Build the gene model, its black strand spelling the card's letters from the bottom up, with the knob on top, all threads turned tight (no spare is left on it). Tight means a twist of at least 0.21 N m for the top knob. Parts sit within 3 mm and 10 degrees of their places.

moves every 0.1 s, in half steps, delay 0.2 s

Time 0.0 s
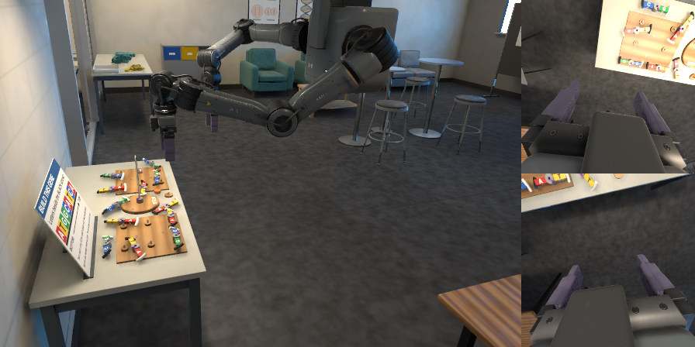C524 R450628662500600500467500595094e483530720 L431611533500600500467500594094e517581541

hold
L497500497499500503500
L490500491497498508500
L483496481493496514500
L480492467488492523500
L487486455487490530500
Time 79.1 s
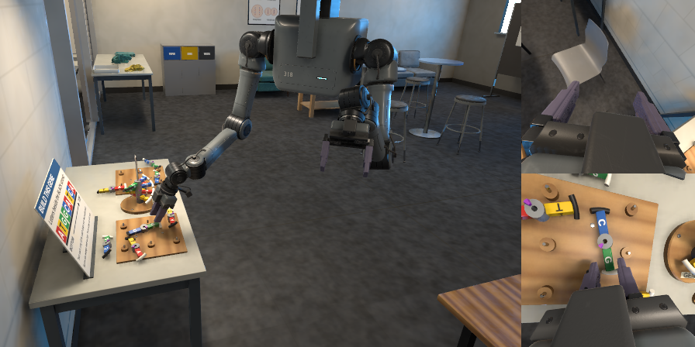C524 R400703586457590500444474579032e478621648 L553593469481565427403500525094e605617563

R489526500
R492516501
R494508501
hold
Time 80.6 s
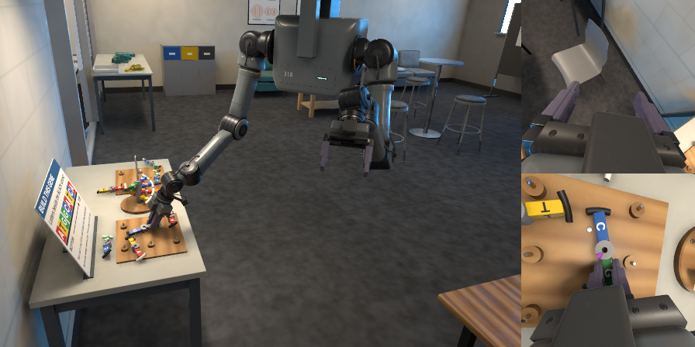C524 R396710586457590500444474579017e476620643 L553593469481565427403500525094e605617563

R492426523497500497500
R483402546494500496500
R472394573491502495500
R468400588491502495500
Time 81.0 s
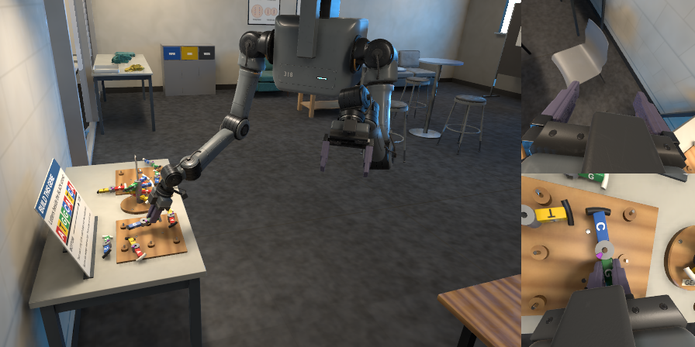C524 R396700588458591499444475579017e478621649 L554593468481565427403500525094e605617563

R465404596491500493500
R463404596491500493500
R463404596491502493500
R463406596491502493500
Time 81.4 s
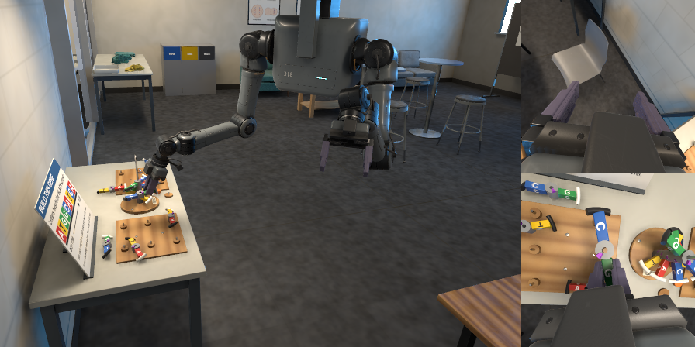C524 R388675608463592491443484581017e488623658 L553593469481565427403500525094e605617563

R464408598491502495500
R465410597491502495500
R468426592491502493500
R471452580491502493500
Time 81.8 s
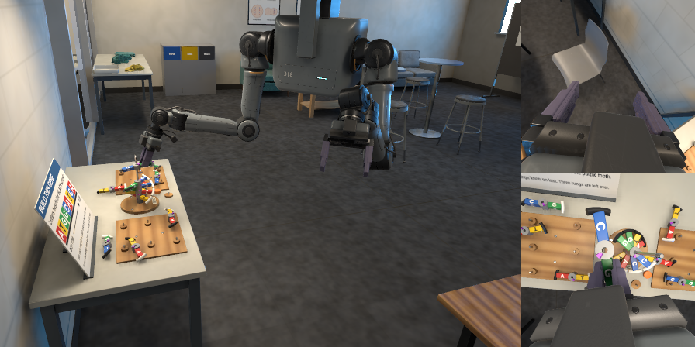C524 R380654630466593485443493582017e486622641 L553593469481565427403500525094e605617563

R481490547
R494520516499500498500
R501522502
hold
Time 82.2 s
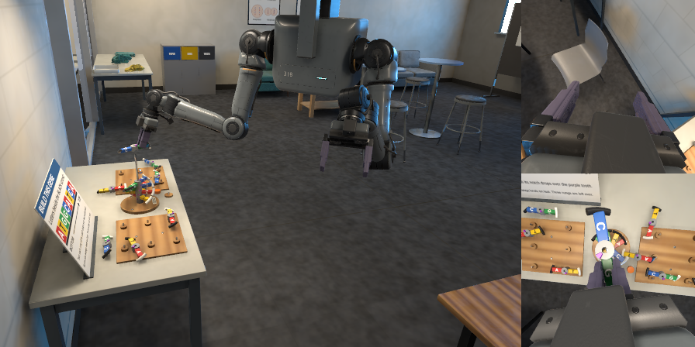C524 R375646643470593480444500583017e477619634 L553593469481565427403500525094e605617563

R497500499
L500500500
hold
R500504500
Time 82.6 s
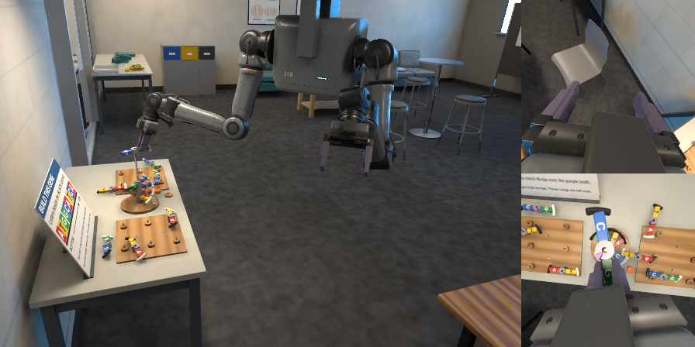C524 R375649644470593480444499583017e478619635 L553593469481565427403500525094e605617563

R498508501497500499500
R500510500
R499510498
R500512500
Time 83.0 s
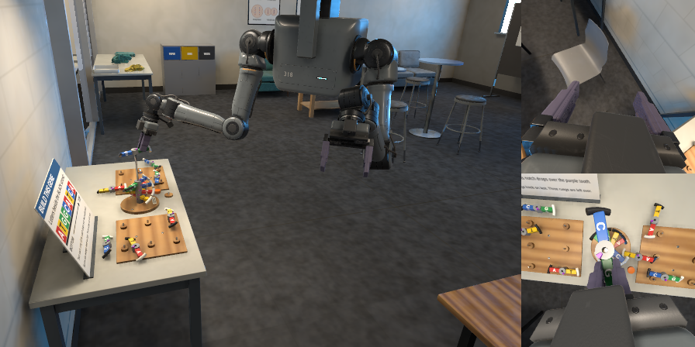C524 R375651644471593479444501583017e477619634 L553593469481565427403500525094e605617563

R500512500
R500510500
R500510500
R500510500
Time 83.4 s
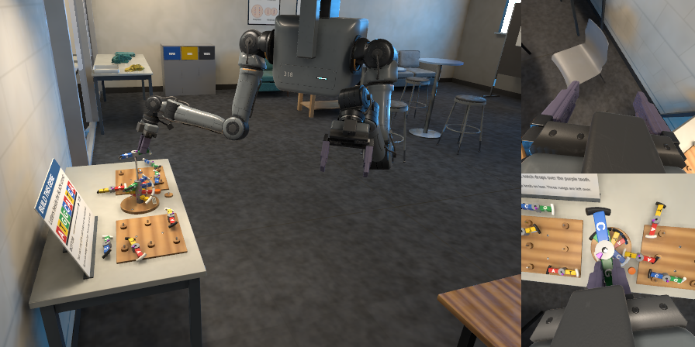C524 R375653644471593479444501583017e478619634 L553593469481565427403500525094e605617563

R500510500499500503500
R500510500498500505500
R499506498
R499502498
